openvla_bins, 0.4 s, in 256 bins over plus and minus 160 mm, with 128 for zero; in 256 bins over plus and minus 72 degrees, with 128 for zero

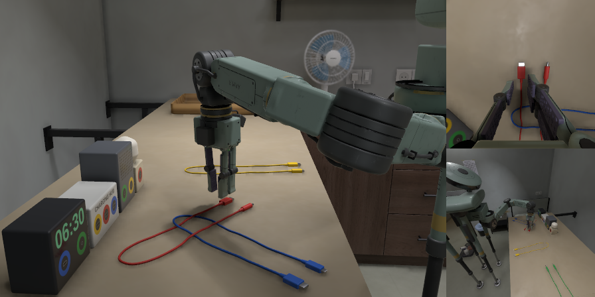R -8 77 871, 4 95 30, 77 17 -61, 27. Base. Camera 354, 0 -96 -26

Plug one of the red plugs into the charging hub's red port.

131 132 132 128 128 128 56 128 128 128
